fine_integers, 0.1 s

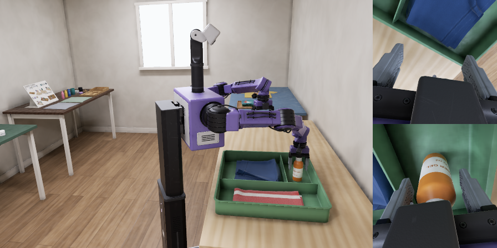R 588 -92 81, 0 0 -100, 90 -43 0, 74. L 461 95 312, 1 0 -100, -100 7 -1, 94. Base. Camera -367 -1423 831, 23 93 -30, 97 -25 -4
58766,-9201,8150,26537,16734,8,7358,46118,9451,31186,-21401,22955,-65,9360,0,0,0

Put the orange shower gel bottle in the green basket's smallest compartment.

58797,-9185,8534,26531,16732,14,7360,46120,9457,31185,-21401,22954,-63,9360,1,0,4
